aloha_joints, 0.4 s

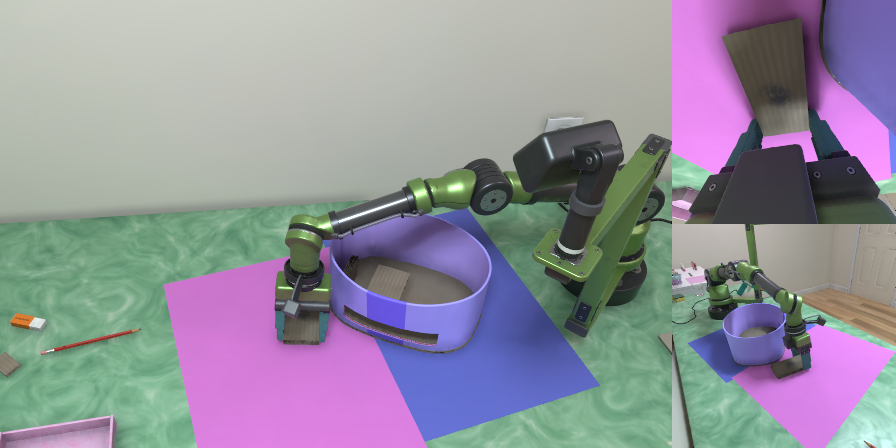R joints -52 72 -1 33 -15 85 77, 370 505 18, -6 13 -99, -80 -60 -4, 66. Camera -122 1076 971, 44 -60 -67, -79 -61 2
[-0.902, 1.256, -0.026, 0.571, -0.269, 1.481, 1.343, 0.70]

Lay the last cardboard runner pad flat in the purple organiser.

[-0.868, 1.252, -0.038, 0.508, -0.294, 1.572, 1.279, 0.67]
